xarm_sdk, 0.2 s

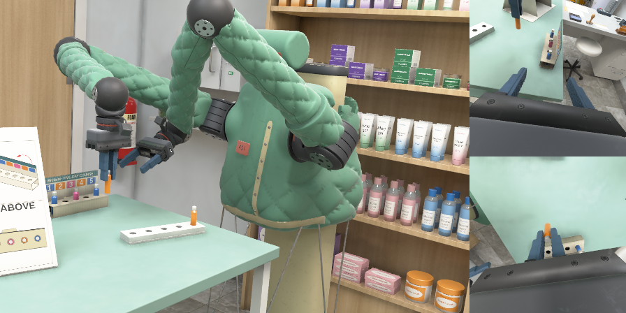R 674 -18 119, 0 0 -100, 99 14 0, 14. L 499 -156 100, 88 12 -46, 14 -99 -1, 80. Camera 1449 1196 467, -70 -69 -19, -71 70 8
right.set_servo_cartesian([674.5, -18.1, 119.3, -179.8, 0.0, 97.9])
right.set_gripper_position(106)
left.set_servo_cartesian([499.4, -156.5, 99.5, -179.2, -62.8, 7.1])
left.set_gripper_position(620)

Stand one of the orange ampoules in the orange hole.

right.set_servo_cartesian([704.7, -75.3, 113.8, -179.9, 0.3, 97.9])
right.set_gripper_position(75)
left.set_servo_cartesian([499.7, -156.6, 99.6, -179.2, -62.9, 7.2])
